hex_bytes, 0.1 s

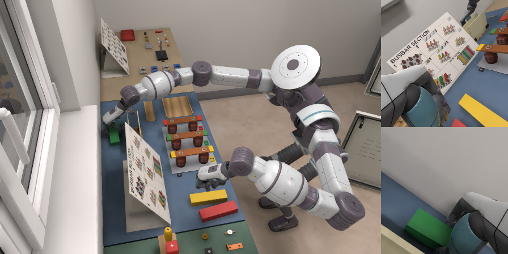R -410 1237 1346, -1 100 1, -97 -1 -26, 24, tips 22 27 153, 22 89 154, 9 54 89. L 93 1097 850, 0 100 0, 98 0 -22, 0, tips 30 -55 100, 26 -59 154, 8 -55 93. Base. Camera 1262, 1 66 75, 100 -2 0

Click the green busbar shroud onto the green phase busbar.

8018007E6800800800EBC8008008008008008008007FD7EF800800800800800800FFF800800800800800800800800800800800800
